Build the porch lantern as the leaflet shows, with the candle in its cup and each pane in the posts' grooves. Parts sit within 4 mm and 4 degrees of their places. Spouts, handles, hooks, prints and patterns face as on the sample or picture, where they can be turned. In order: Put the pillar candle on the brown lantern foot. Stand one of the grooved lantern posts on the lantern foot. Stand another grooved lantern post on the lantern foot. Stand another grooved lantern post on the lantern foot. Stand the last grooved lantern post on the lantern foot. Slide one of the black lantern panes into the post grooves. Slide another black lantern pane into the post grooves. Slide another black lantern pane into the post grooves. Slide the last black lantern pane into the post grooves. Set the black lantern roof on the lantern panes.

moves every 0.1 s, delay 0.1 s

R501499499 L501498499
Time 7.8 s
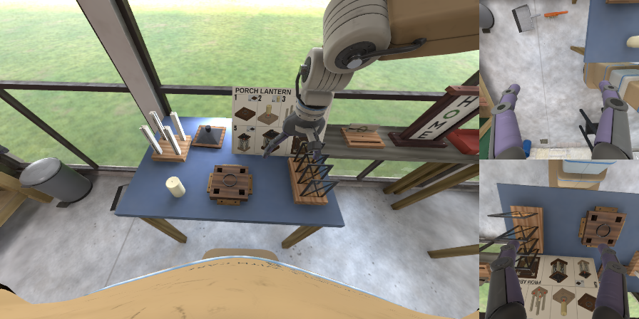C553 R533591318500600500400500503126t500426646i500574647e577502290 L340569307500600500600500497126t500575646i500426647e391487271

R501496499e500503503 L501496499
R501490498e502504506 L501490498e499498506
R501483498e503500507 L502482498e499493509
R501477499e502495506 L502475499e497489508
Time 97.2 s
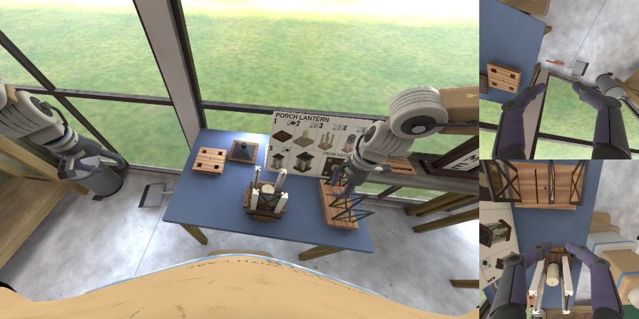C553 R579623308499600499486498401020t500481646i500518646e615525279 L393604316496599516404500472042t500530646i500471647e363522266

R549511500e520515479
R542515500501500499500e513516485
R530518500
R516520499
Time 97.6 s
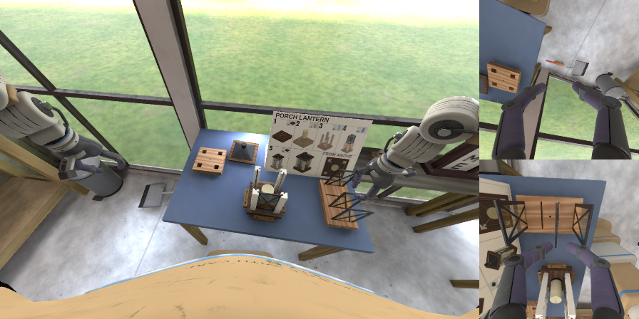C553 R599629308499600499486499401020t500481646i500518646e625531269 L393605316496599516404500472042t500530646i500471647e363522266

R506520499t500504500i500496500
R500516499
R499511499i500496500
R499505499t500504500i500496500
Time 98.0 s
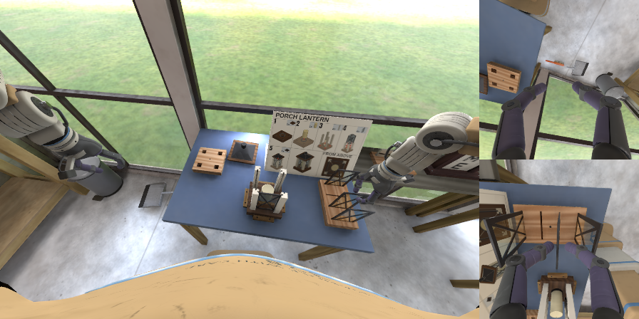C553 R604638308500600500486500401014t500485646i500515646e625536269 L393604316495599516404500472042t500530646i500471647e363522266

Ri500496500
Rt500504500i500496500
Rt500504500i500496500
Ri500496500
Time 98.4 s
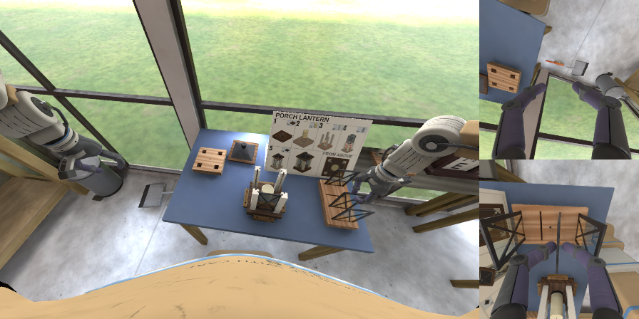C553 R604639308500600500486500401006t500489646i500511646e625536270 L393604316495599516404500472042t500530646i500471647e363522266

Rt500504500i500496500
Rt500504500i500495500
Rt500503499i500495498
Rt500508496i500486493
R499499499t500513492i500478487
Rt500514492i500478487
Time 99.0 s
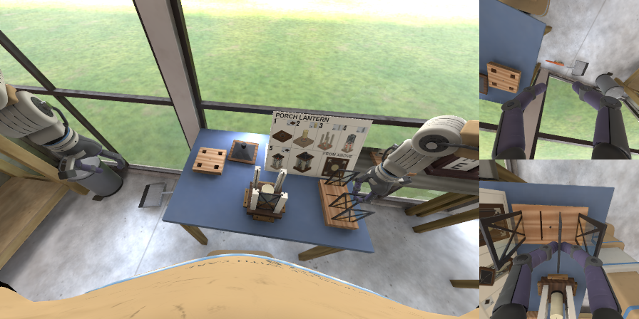C553 R604639308500600500486500401000t500492646i500508646e625536270 L393604316495599516404500472042t500530646i500471647e363522266

Rt500515492i500478488
Rt500515493
R500498499
R500493499
R500485499
R498478500
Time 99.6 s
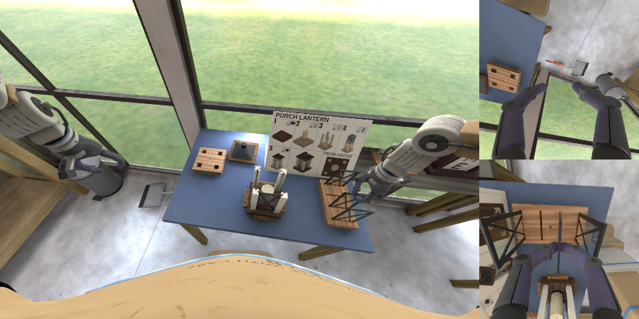C553 R603638308500600500486500401000t500493645i500507646e625536269 L393604316495599516404500472042t500530646i500471647e363522266

R496473499
R488469500
R475466502
R462465504
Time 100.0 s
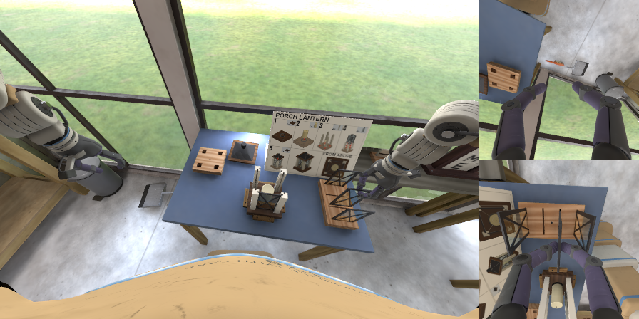C553 R601628309500600500485500401000t500493645i500507646e625531268 L393604316495599516404500472042t500530646i500471647e363522266

R456467505
R452469506e474479525
R451471506e469476526
R450472505e465476525
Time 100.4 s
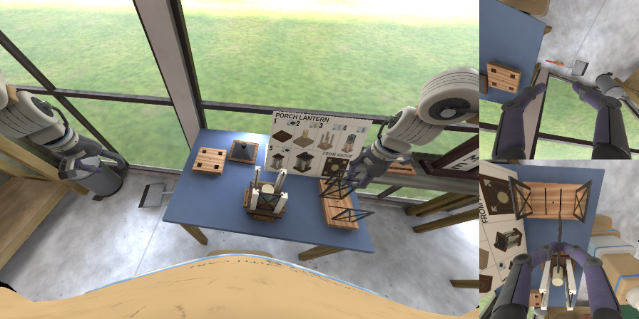C553 R584614311500600500486500401000t500493645i500507646e618524275 L393604316495599516404500472042t500530646i500471647e363522266

R450473505e462474522
R450473506e460476520
R452474508499500501500e460481518
R451474510e456480515
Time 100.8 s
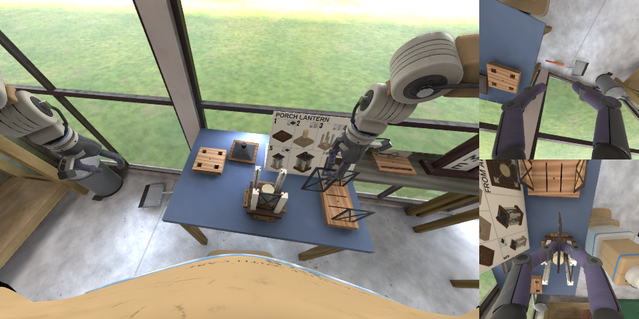C553 R563603314500600500486500401000t500493645i500507646e604513284 L393604316495599516404500472042t500530646i500471647e363522266

R453474513e453478511
R455474517
R457474522
R461480524
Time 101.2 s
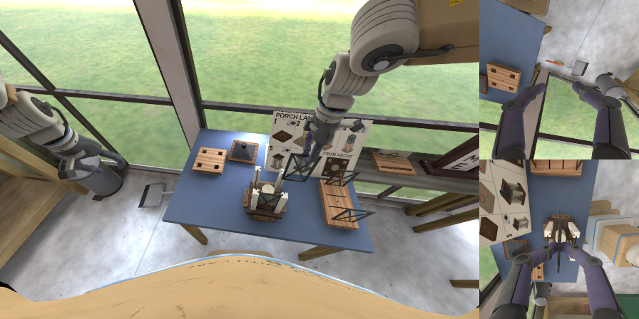C553 R543593320500600499485499401000t500493645i500507646e584505290 L393604316495599516404500472042t500530646i500471647e363522266

R465488524
R474497518
R486505510
R494509504
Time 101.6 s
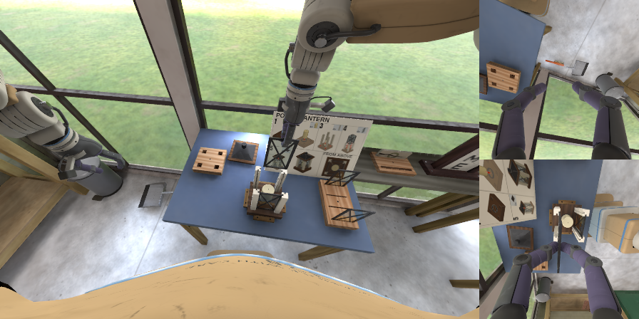C553 R528587330500600499486499401000t500493645i500507646e566504292 L393605316496599516404500472042t500530646i500471647e364522266

R500508500
R501505499
hold
hold
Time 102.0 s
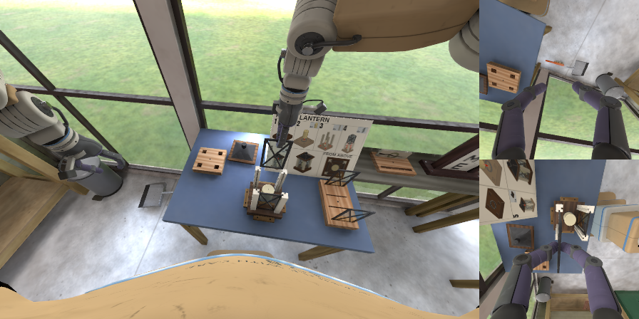C553 R526591331499600499486499401000t500493645i500507646e564507293 L393604316495599516404500472042t500530646i500471647e363522266

hold
hold
hold
hold
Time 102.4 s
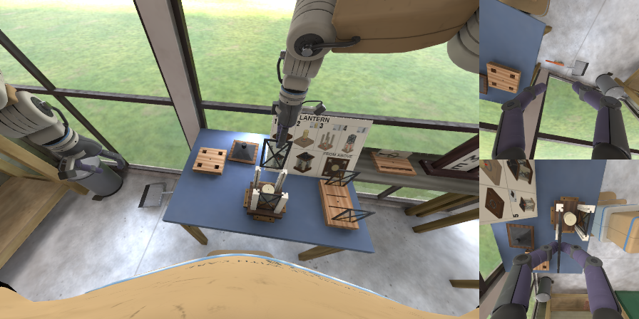C553 R526591331499600499486499401000t500493645i500507646e564507293 L393605316496599516404500472042t500530646i500471647e363522266

hold
R503499498
hold
hold
hold
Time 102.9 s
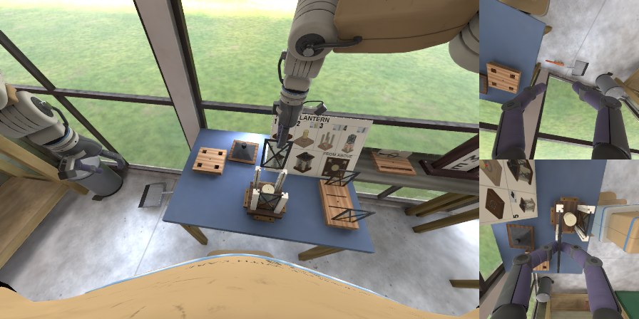C553 R526591331499600499486499401000t500493645i500507646e564507293 L393605316496599516404500472042t500530646i500471647e363522266

R502501497
R502504496
R502506497
R502506498
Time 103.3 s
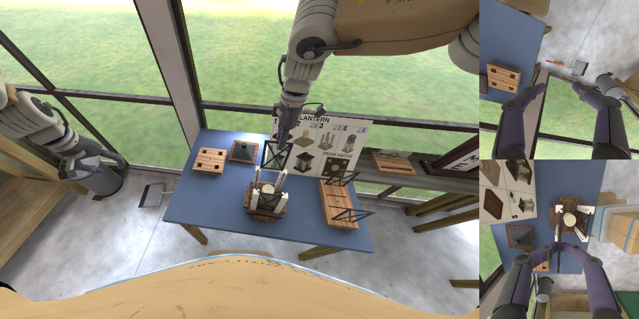C553 R527593331499600499486499401000t500493645i500507646e565507294 L393605316496599516404500472042t500530646i500471647e363522266

R502506499
R501506498
hold
hold
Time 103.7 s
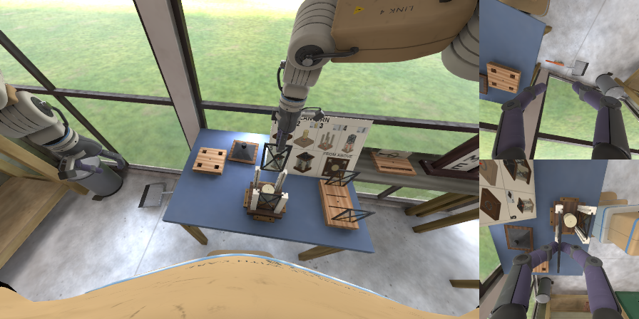C553 R527596331499600499486499401000t500493645i500507646e565509294 L393605316496599516404500472042t500530646i500471647e363522266

hold
R502507499
R502518499
R502527498
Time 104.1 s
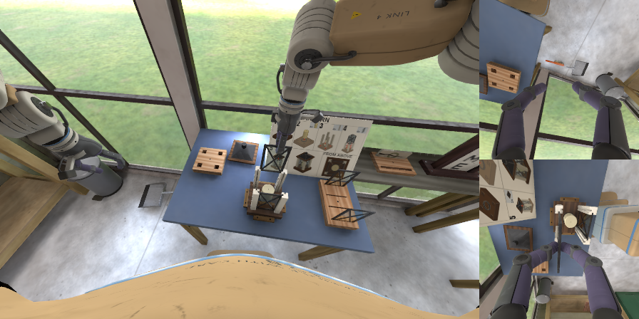C553 R527598331499600499486499401000t500493645i500507646e565510295 L393605316496599516404500472042t500530646i500471647e363522266

R502533498
R502541498
R501545498500500501500
R501546498
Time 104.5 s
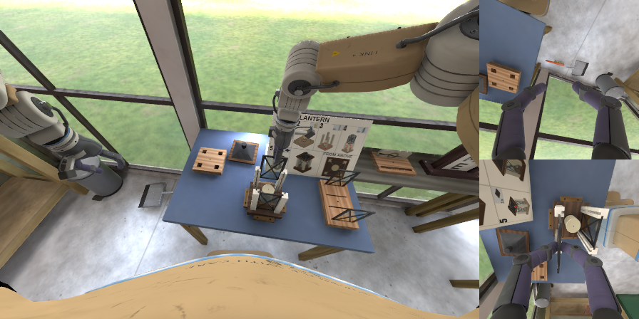C553 R527614331500600499486499401000t500493645i500507646e565519298 L393605316496599516404500472042t500530646i500471647e363522266

R501542498
R501532498e492522502
R501521499e493513501
R501512499
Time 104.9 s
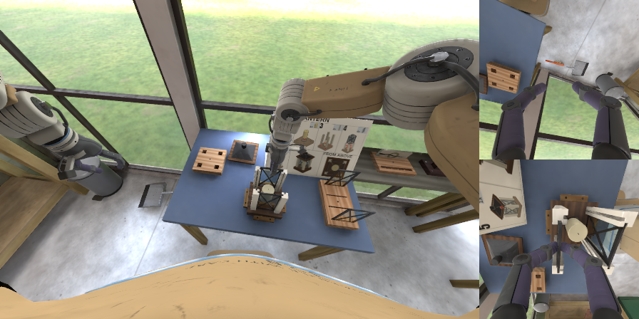C553 R527631331499600499486498401000t500493645i500507646e563532300 L393604316496599516404500472042t500530646i500471647e363522266

R501509498t500512494i500484492
Rt500504498i500494498
Rt500499500i500501500
Rt500497500i500503500
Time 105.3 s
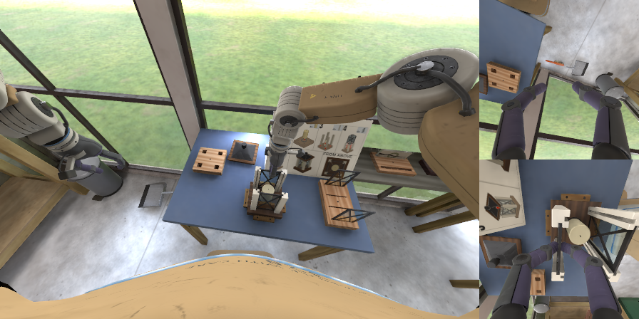C553 R527633331499600499485499401000t500492645i500508646e562533300 L393605316496599516404500472042t500530646i500471647e363522266

Rt500495500i500505500
Rt500490500i500509500
Rt500491501
Rt500495501
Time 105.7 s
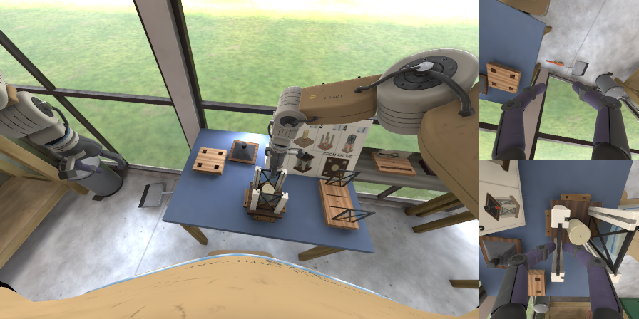C553 R527634331499600499486499401013t500485645i500514646e562533300 L393605316496599516404500472042t500530646i500471647e364522266

hold
hold
R502491499
R502482499
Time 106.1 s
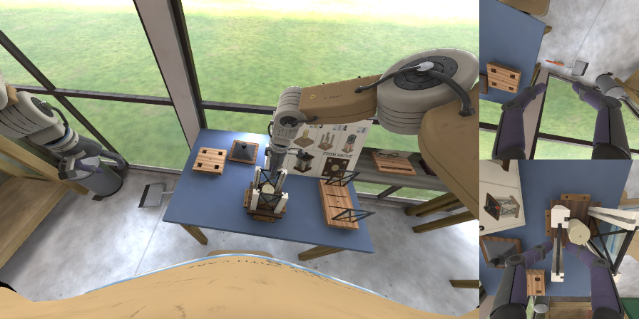C553 R527633331499600499486499401019t500482646i500518646e562533300 L393605316496599516404500472042t500530646i500471647e363522266

R503475498
R506474495
R517478490
R530484485
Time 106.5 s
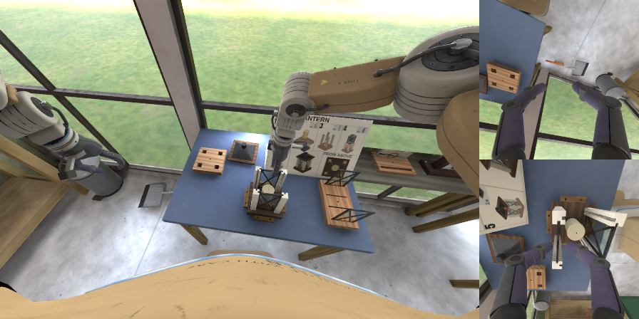C553 R530623329499600499486499401019t500482646i500518646e568526299 L393605316496599516404500472042t500530646i500471647e364522266

R541492480
R548499475
R550503474
R549505475500500499500e541498486
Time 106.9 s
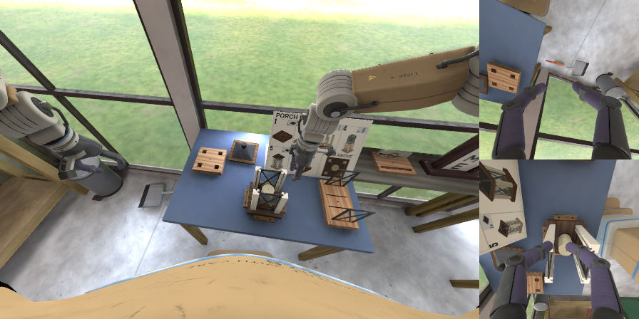C553 R548622320498600499485499401019t500482646i500518646e588523295 L393605316496599516404500472042t500530646i500471647e363522266

R549506475e540498483
R549506475e544505479
R550506474e546511475
R550506474e547515470
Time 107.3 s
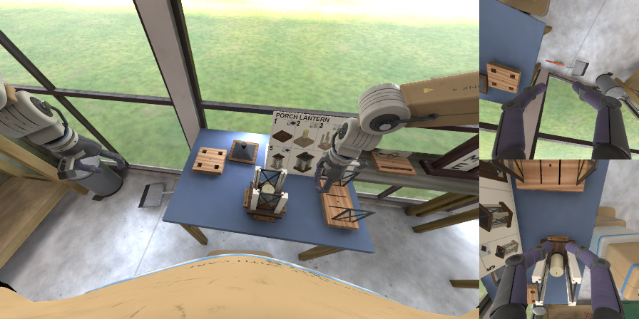C553 R566624311499600500485500401019t500482646i500518646e602523289 L393604316496599516404500472042t500530646i500471647e363522266

R550506474e544517466
R549506475e541518462
R549508475500500499500
R547508477
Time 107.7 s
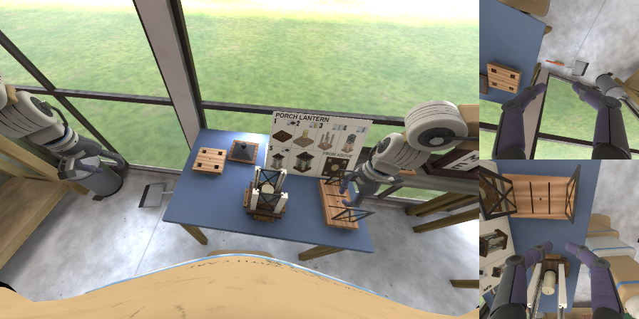C553 R586627301499600500485500401019t500482646i500518646e621529274 L393604316496599516404500472042t500530646i500471647e363522266

R538510480
R529511485
R516515492e507512490
R506517496t500505500i500496501
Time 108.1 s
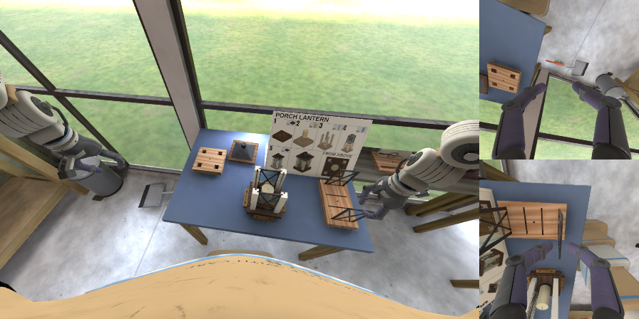C553 R601632294499600500485500401019t500482646i500518646e630534260 L393604317495599516404500472042t500530646i500471647e363522267

R501515498
R499511500t500505500i500496500
R499506499t500505500i500494500
Rt500505500i500494500
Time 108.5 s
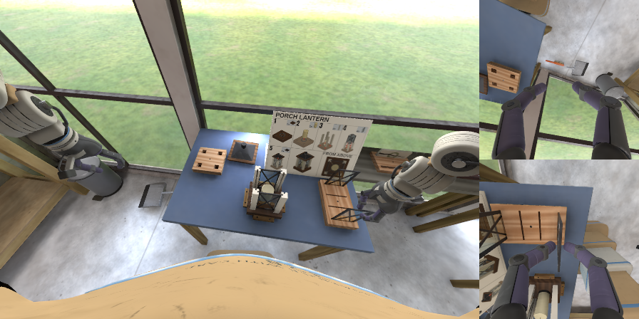C553 R602638294500600500486499401011t500487646i500514647e631538260 L393604317495599516404500472042t500530646i500471647e363522266

Rt500505500
Rt500505500i500494500
Rt500505500i500494500
Rt500505497i500490496
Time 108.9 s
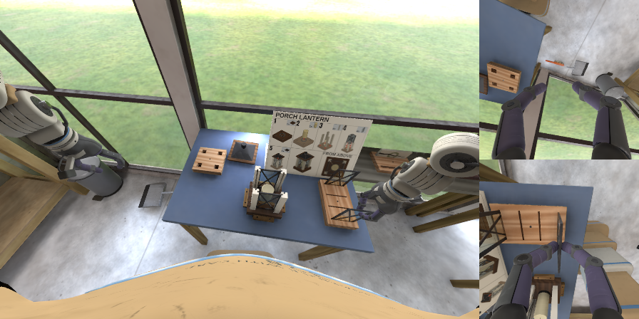C553 R602639294500600500485500401001t500492647i500510648e631538260 L393604317495599516404500472042t500530646i500471647e363522266

Rt500511494i500482490
Rt500516491i500475485
R499499500i500477486
Rt500517491i500477487
R499498500
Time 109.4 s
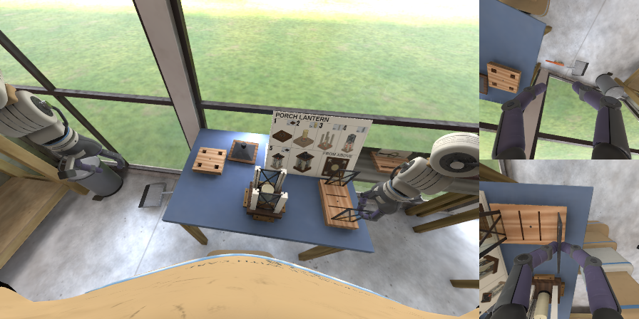C553 R602639294500600500485500401000t500493646i500507646e630538260 L393604317495599516404500472042t500530646i500471647e363522266

hold
hold
hold
R500490499
R500481499
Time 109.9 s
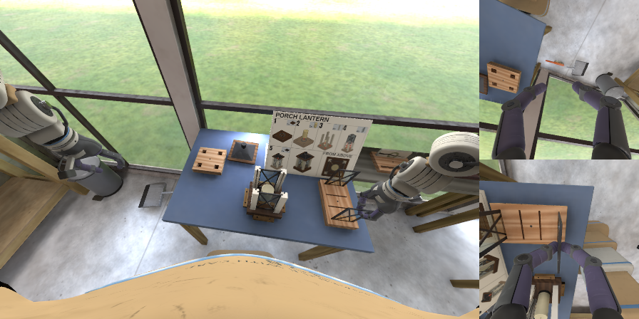C553 R601638294500600500485500401000t500493646i500507646e630538260 L393604317495599516404500472042t500530646i500471647e363522266

R499474499
R497470499500502500500
R490462502500506500500
R483457504500510500500
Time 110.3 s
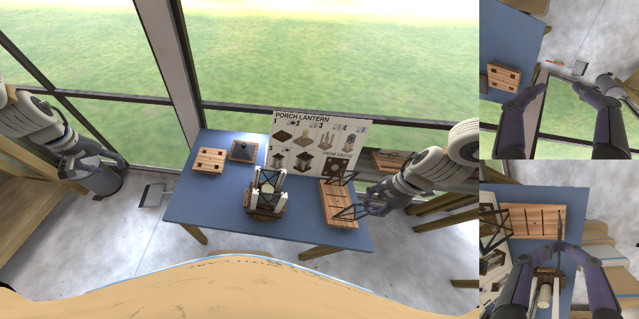C553 R600627294500600500483500401000t500493646i500507646e631534258 L393604317495599516404500472042t500530646i500471647e363522266

R477460506499514500500e488475517
R473465507499517500500e486472520
R470470508499519500500e481472523
R468474508499519501500e479475523
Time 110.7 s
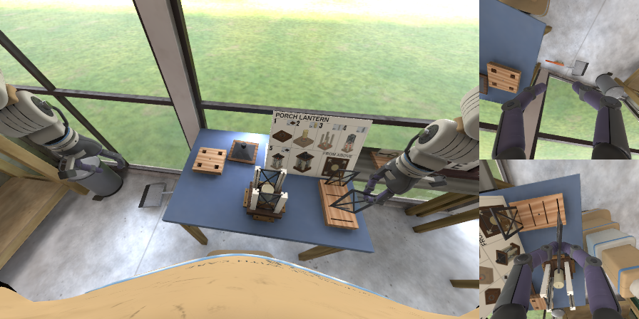C553 R591611297500600500463500407000t500493646i500508646e628525262 L393604317495599516404500472042t500530646i500471647e363522267

R466476508499519501500e478476522
R466478508499519501500e475476521
R466480509499520501500e473479521
R465481510500520501500e473483520
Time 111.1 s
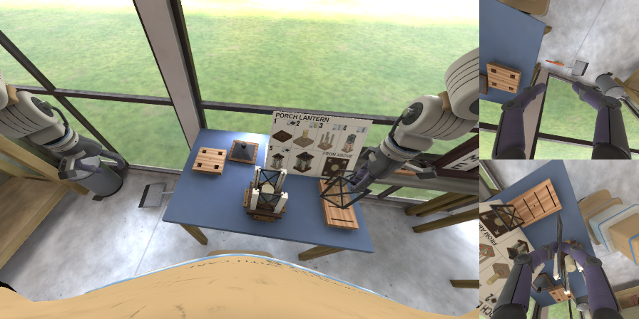C553 R576602301499600499439499421000t500493646i500507646e619514271 L393604316495599516404500472042t500530646i500471647e363522266

R464482510500519501500
R464483509500519501500
R463484509500520501500
R463485509500519501500e468487515
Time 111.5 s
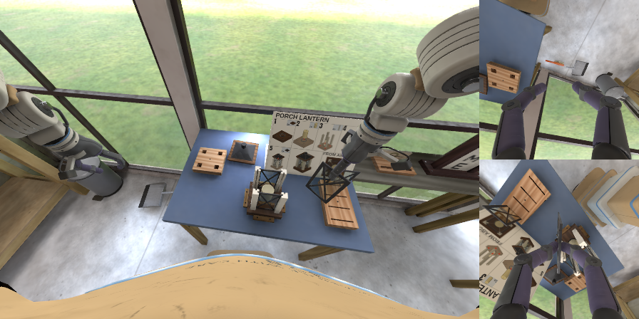C553 R561595306499600499419498442000t500493646i500507646e608508279 L393605316495599516404500472042t500530646i500471647e363522266

R462485510500519501500e464483512
R464486510500519501500e466487511
R463487510500520501500e467493511
R463487510500520501500
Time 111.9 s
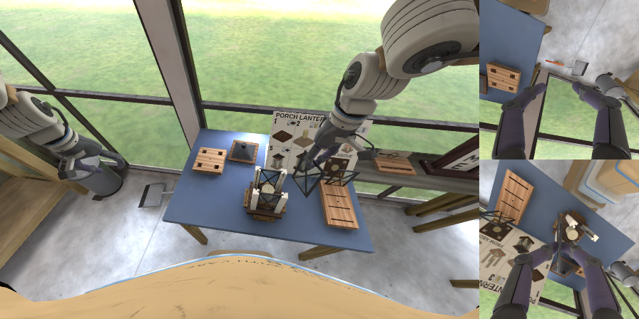C553 R545589311498600500406498466000t500493646i500507646e594502285 L393605316495599516404500472042t500530646i500471647e363522266

R463488510500519501500
R463490510500519501500
R461492510500519501500
R460494510501518501500e458496504
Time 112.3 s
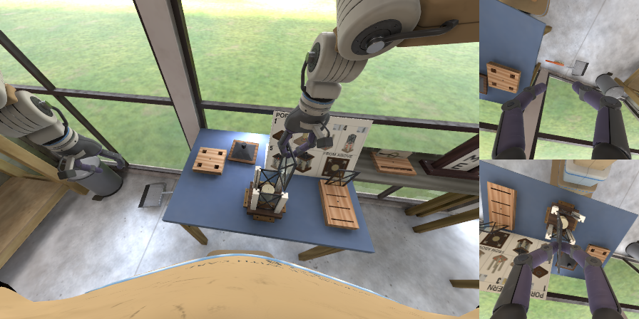C553 R529585315497600500400497494000t500493646i500507646e579501289 L393604316495599516404500472042t500530646i500471647e363522266

R462501510501514501500e459498502
R467507509501510501500
R479512505501506501500
R490513502501503501500
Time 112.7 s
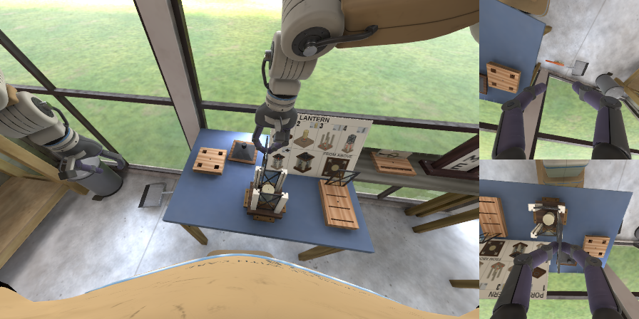C553 R514587320497600500401497513000t500493646i500507646e563501291 L393605316496599516404500472042t500530646i500471647e364522266

R498510500
R501506499
hold
R501500498
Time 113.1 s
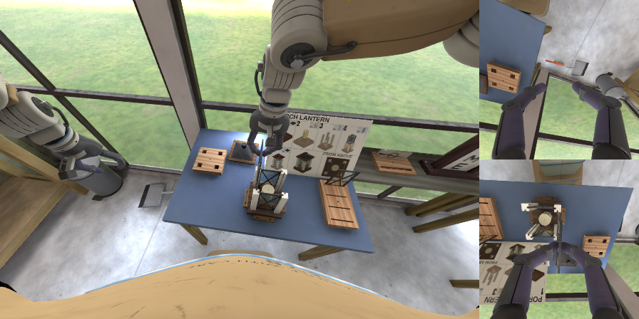C553 R512591320496600501401496515000t500493646i500507646e560505292 L393605316496599516404500472042t500530646i500471647e364522266

hold
hold
hold
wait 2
R503498498
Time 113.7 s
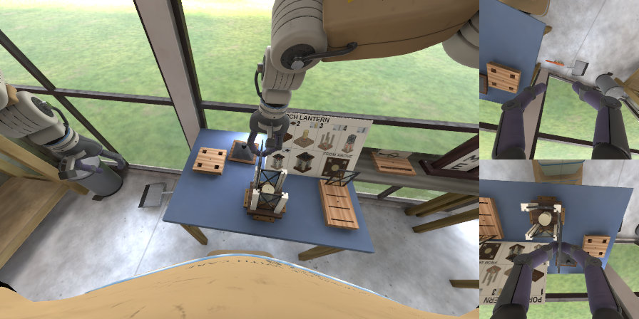C553 R512591320496600501401496515000t500493646i500507646e560505292 L393605316496599516404500472042t500530646i500471647e364522266

hold
hold
R501499498
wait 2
R502502498
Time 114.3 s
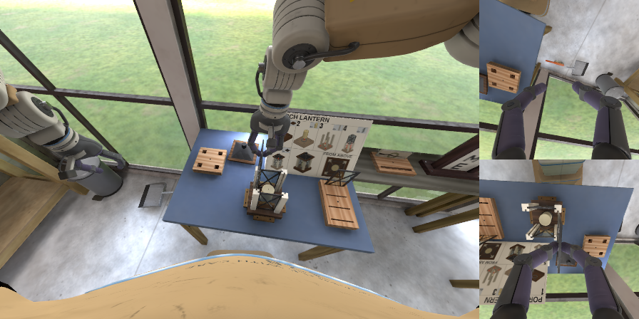C553 R512591320496600501401496515000t500493646i500507646e561505292 L393605316496599516404500472042t500530646i500471647e364522266

R502505497
R502507498
R501507498
R501506498
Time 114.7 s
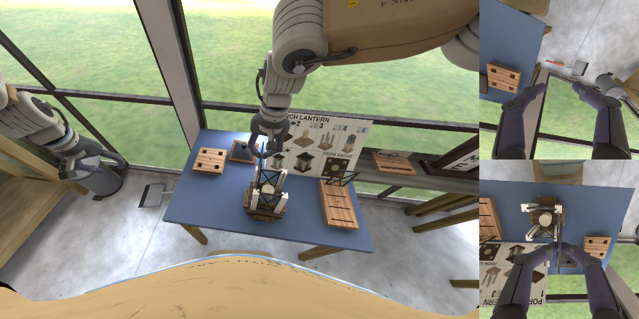C553 R513593320496600501401496515000t500493646i500507646e561506293 L393605316496599516404500472042t500530646i500471647e364522266

R501505498
R501503499
hold
R502499498
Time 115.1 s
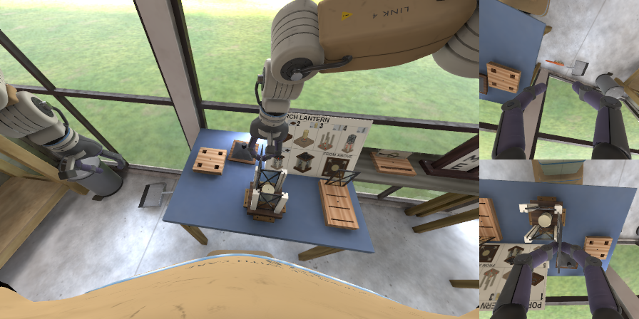C553 R512596320496600501401496515000t500493646i500507646e561508294 L393605316496599516404500472042t500530646i500471647e364522266

hold
hold
hold
R501507499
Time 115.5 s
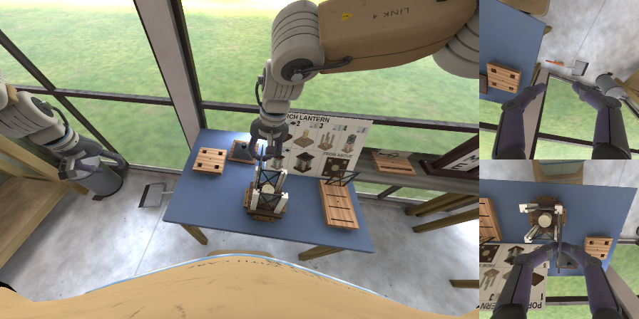C553 R513596320496600501401496515000t500493646i500507646e561508294 L393605316496599516404500472042t500530646i500471647e364522266

R501517498
R500527498501500499500
R500533498
R501541498e493525507
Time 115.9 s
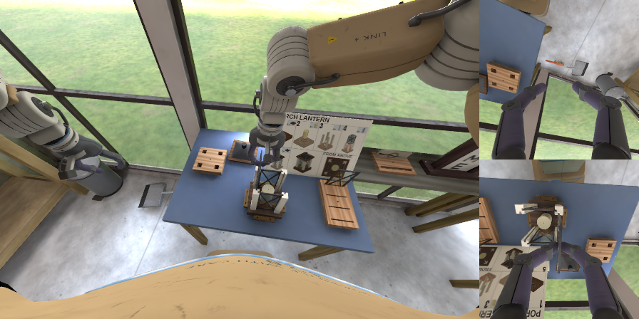C553 R512607320497600502401497515000t500493646i500507646e559515296 L393605316496599516404500472042t500530646i500471647e364522266

R502546498
R501546499
R501541499
R501531499
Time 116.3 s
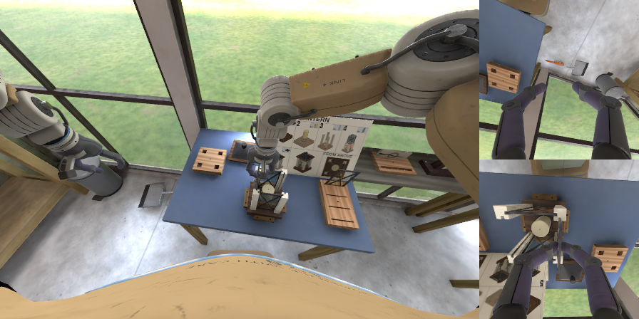C553 R512624320497600502401497515000t500493646i500507646e557524298 L393604316496599516404500472042t500530646i500471647e364522266

R501521498
R501513498
R502508499t500512494i500482491
R502504499t500504498i500494497
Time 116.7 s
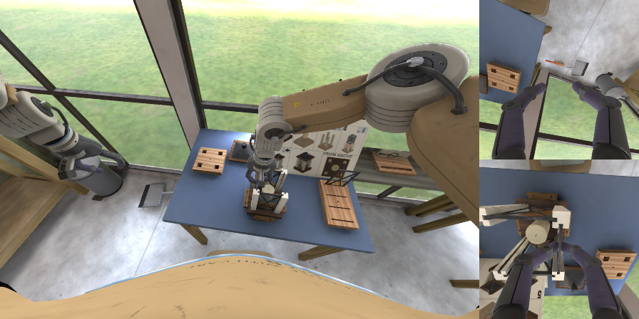C553 R512633320497600502401497514000t500493646i500508646e556532299 L393604316496599516404500472042t500530646i500471647e364522266

Rt500499500i500501500
Rt500496500i500503500
Rt500495500i500504500
Rt500489500i500510500
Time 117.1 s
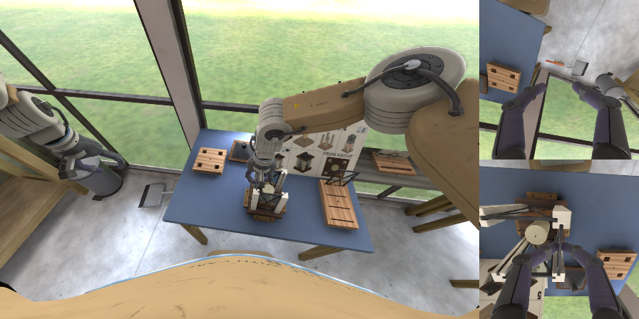C553 R512634320497600502401497515002t500491645i500510646e556533299 L393605316496599516404500472042t500530646i500471647e364522266

hold
Rt500494500i500506500
Ri500502500
hold
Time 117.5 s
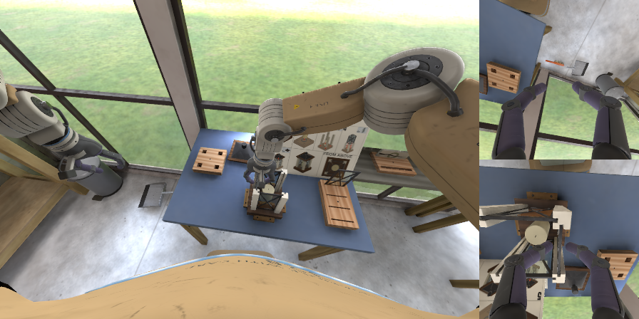C553 R512634320497600502401497515020t500481646i500518646e556533299 L393604316496599516404500472042t500530646i500471647e364522266

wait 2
R501490499
R501481499
R503476499
R507476499500499500500e505480498
